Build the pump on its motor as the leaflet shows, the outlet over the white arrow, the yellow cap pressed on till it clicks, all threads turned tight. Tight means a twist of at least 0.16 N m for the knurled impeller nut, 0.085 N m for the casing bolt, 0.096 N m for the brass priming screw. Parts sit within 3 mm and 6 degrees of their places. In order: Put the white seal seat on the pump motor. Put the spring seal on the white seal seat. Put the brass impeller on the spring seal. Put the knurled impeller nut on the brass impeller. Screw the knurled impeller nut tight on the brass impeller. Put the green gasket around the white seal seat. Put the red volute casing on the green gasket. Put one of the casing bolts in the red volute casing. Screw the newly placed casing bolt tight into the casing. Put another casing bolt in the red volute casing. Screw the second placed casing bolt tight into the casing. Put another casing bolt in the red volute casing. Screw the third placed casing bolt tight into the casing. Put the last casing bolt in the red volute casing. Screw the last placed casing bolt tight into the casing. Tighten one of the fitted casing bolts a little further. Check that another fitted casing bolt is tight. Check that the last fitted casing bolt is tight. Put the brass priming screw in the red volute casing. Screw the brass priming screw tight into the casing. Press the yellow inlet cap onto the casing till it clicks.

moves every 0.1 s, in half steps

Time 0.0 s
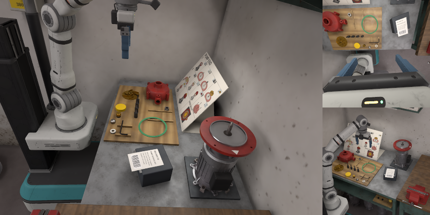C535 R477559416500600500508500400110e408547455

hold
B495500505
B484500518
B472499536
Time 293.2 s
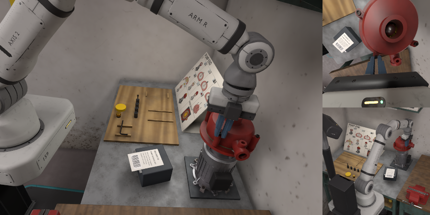C535 R551587351500600500595500468008e463500360

R493500503500598500500
R495500503500598502500
R495500503500600502500
R497500504500600500500
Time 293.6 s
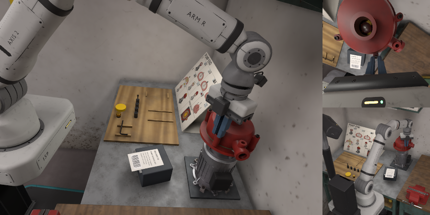C535 R549587352499600500548500412008e463499360

R499500504500592500510
R500500502500558500506
hold
hold
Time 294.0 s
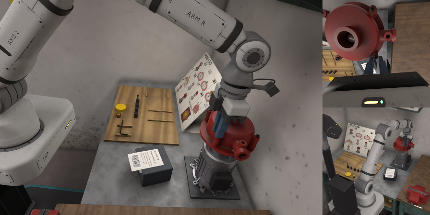C535 R549587353499600500506500400013e463499360

hold
hold
R500498498500450500500
R501498496500402500500
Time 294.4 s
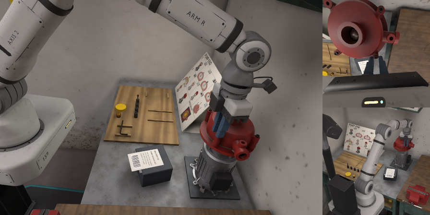C535 R549587352499600500531500405013e463499360

R503498494500384500500
R505500497500382500500
R505500497500380500500
R504500499500388500486
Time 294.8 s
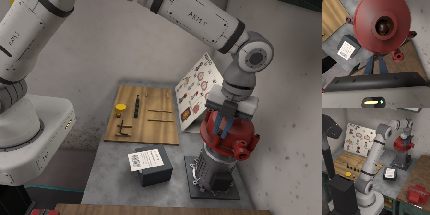C535 R550587351499600500593501463013e463500360

R502500498500432500500
R500500500500476500500
hold
R498500500500508500500
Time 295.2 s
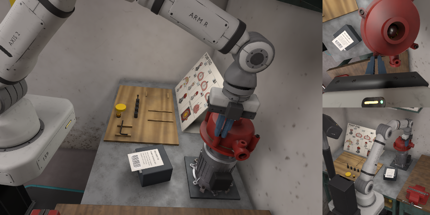C535 R551587351500600500598500482008e464500360

R496500501500548500500
R495500503500588500500
R495500503500608500500
R495500505500612500500
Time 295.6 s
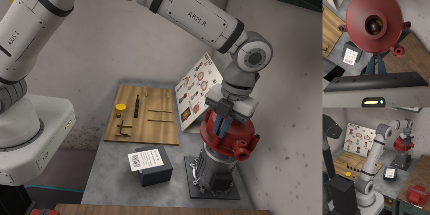C535 R550587352500600500567500426007e463500360

R497500506500610500500
R497500506500602500510
R497500504500566500506
hold
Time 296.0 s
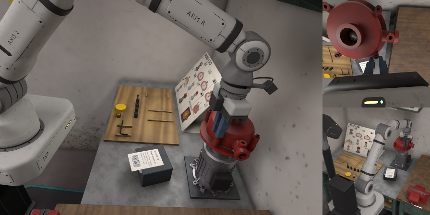C535 R549587353499600500514500401017e463499361

R500498500
hold
hold
R500500498500492500500
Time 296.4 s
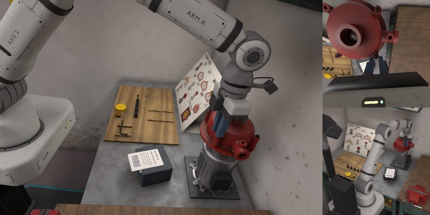C535 R549587353499600500515500401013e463499361

R501500496500452500500
R501500496500408500500
R503500496500386500500
R503498494500382500500
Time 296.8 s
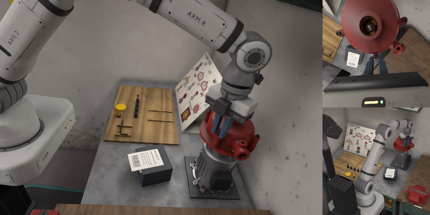C535 R550587352500600500574500432013e463500360

R505500497500382500500
R504500499500390500486
R502500500500432500500
R500498500500476500500
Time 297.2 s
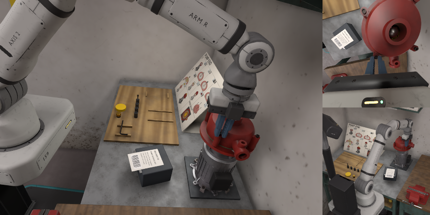C535 R551587351500600500599500489008e464500360

R498498500
R498498500500508500500
R496498499500550500500
R494498501500594500500
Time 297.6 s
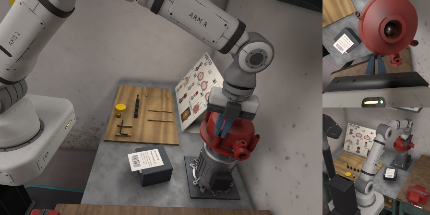C535 R551587352500600500594500465008e464500360

R493498503500614500500
R493498503500616500500
R495498503500616500500
R497498504500608500510
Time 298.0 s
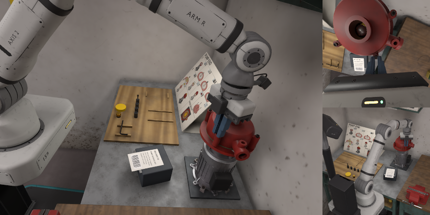C535 R550587352500600500534500406007e463499360

R498498502500568500506
R498498500500524500500
hold
R500500500500500500500
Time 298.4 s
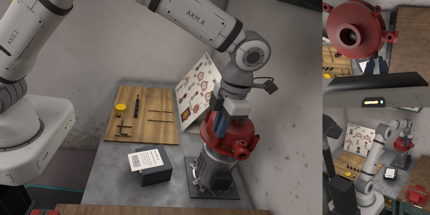C535 R549587352500600500514500401013e463499360

hold
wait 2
R500500500500458500500
R500502498500416500500
R503502496500402500500
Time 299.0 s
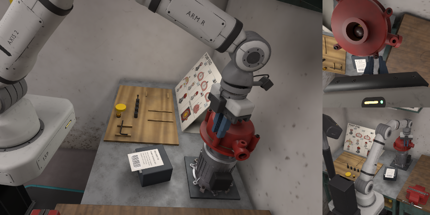C535 R550587352500600500544500410013e463499360

R503500496500408500486
R502498498500442500500
hold
hold
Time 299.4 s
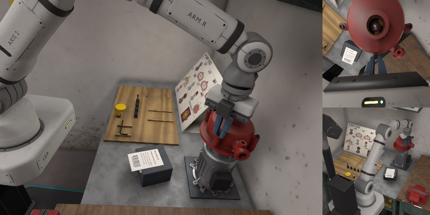C535 R550587352500600500578500437008e463500360

R498498500500506500500
R498498502500540500500
R497500504500576500500
R497500506500592500500
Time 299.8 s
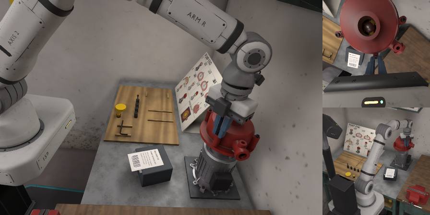C535 R550587352500600500556500417008e463500360

R497500504500590500510
R499500504500556500505
R500500502500520500500
hold
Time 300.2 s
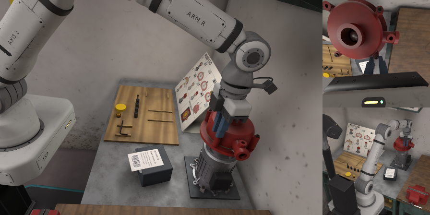C535 R550587353500600500517500401013e463499361

hold
hold
R501498496500460500500
R501498496500420500500
R503500496500404500500
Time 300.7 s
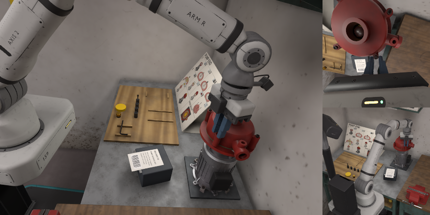C535 R550587352500600500544500410013e463499360

R503500496500404500500
R502500498500404500500
R502500498500410500487
R502500500500444500500
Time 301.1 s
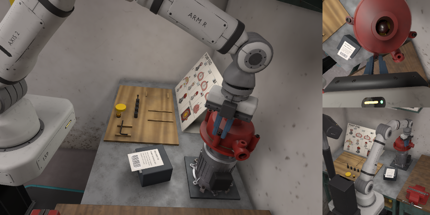C535 R550587352500600500592500461013e463500360

R502500500500480500500
hold
R500500502500510500500
R498500502500550500500
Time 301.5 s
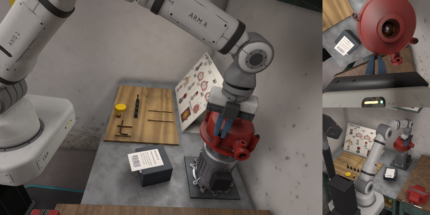C535 R551587352500600500594500467008e464500360

R495500503500594500500
R497500504500614500500
R497500504500610500510
R500500502500570500505
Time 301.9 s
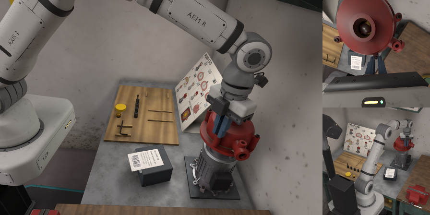C535 R550587352500600500546500411011e463500360

R500500502500526500500
R500498500
hold
hold
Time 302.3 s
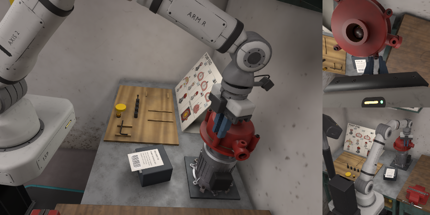C535 R550587353500600500535500406013e463500360

R498500500500492500500
R500500498500450500500
R503500496500406500500
R503500496500386500500
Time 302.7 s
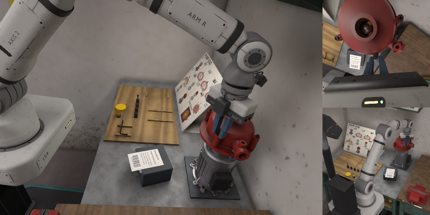C535 R550587352500600500566500425013e463500360

R502500498500390500487
R500498498500430500500
R500500500500474500500
hold
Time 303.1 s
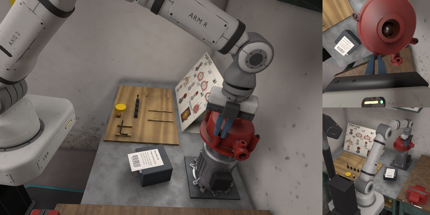C535 R551587352500600500595500469008e464500360

R498500500500508500500
R498500502500550500500
R496500501500594500500
R495500503500614500500
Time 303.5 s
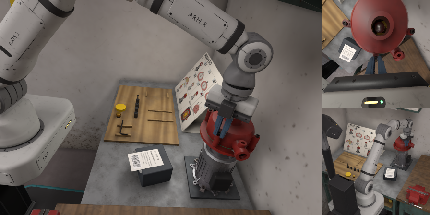C535 R550587352500600500578500437008e463500360

R497498504500610500510
R498498502500570500506
R500498500500526500500
R500500500
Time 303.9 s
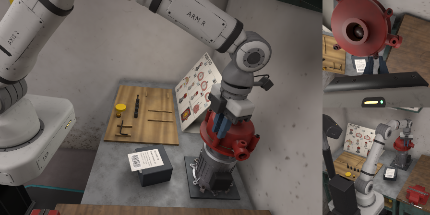C535 R550587352500600500535500406014e463499360

hold
hold
hold
R500500498500450500500
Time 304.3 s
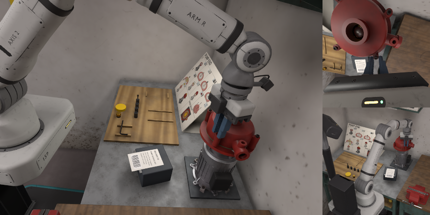C535 R550587352500600500540500408014e463500360

R502500498500402500500
R503500496500384500500
R503498496500390500486
R502498498500430500500
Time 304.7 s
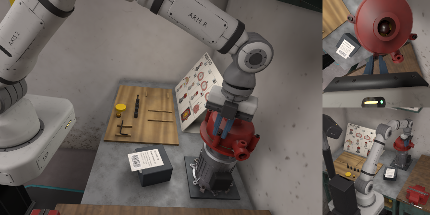C535 R551587352500600500593500465014e463500360

R500500500500474500500
hold
hold
hold
R498500502500510500500
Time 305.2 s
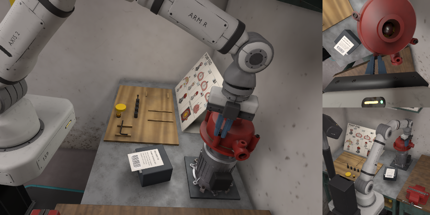C535 R551587352500600500595500469008e464500360

R498500502500550500500
R495500503500594500500
R495500503500616500500
R495500503500610500510
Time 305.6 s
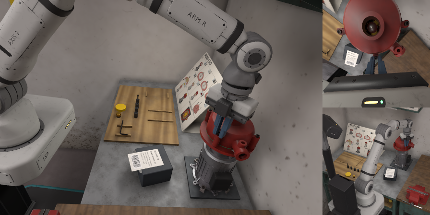C535 R550587352500600500562500422008e463500360

R498500502500568500505
R500500502502526500500
hold
R500498498500492500500
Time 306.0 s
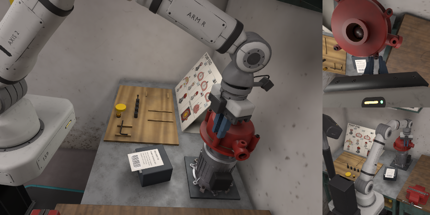C535 R550587353500600501535501406013e463500360

R500498498500450500500
R503500496500406500500
R503500496500384500500
R502500498500390500487
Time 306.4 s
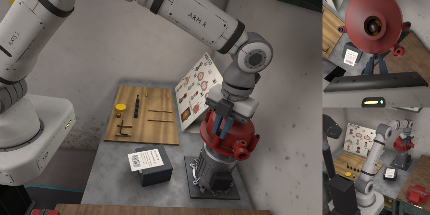C535 R550587352500600501581501442013e463500360

R500500500500432500500
R500500500500474500500
hold
R498500500500508500500
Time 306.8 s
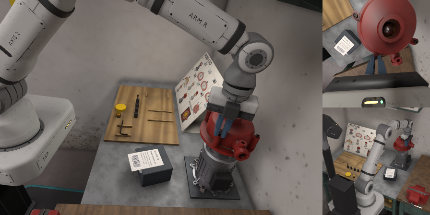C535 R551587352500600500595500470008e464500360

R498500502500552500500
R495500503500596500500
R495500503500616500500
R495500503500610500510
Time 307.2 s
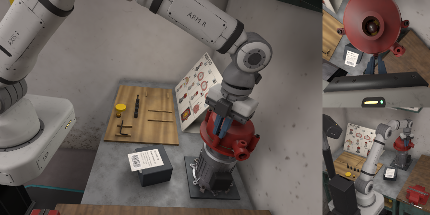C535 R550587352500600500562500422008e463500360

R498500502500568500505
R500500502500524500500
hold
R500498500
